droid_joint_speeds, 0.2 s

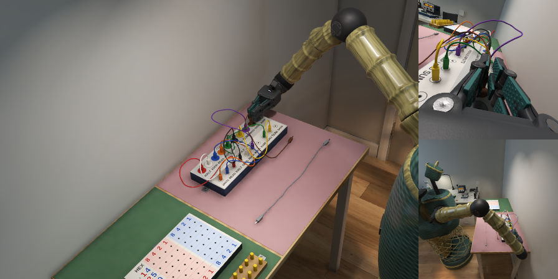R joints 125 33 -15 84 66 -94 33, 762 -445 91, 24 97 -9, 97 -24 2, 10. Torso joints 520. Base. Camera 189 974 1270, 37 -67 -65, -90 -42 -9

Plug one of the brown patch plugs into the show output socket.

[0.01, 0.00, 0.01, 0.01, -0.02, -0.01, 0.00, 1.00, 0.000, 0.000, 0.000, 0.00]
